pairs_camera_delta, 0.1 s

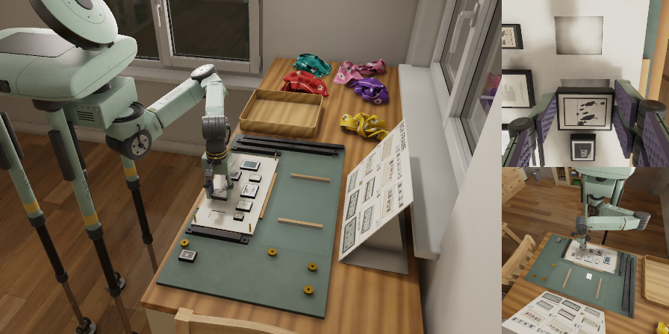R -102 83 1336, 2 81 59, -97 -13 21, 52. Base. Camera 922, -2 -81 -59

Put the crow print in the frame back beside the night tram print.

position x=+0 y=+7 z=+5 rotation rx=+0.0 ry=-0.4 rz=-0.3 grip=-10
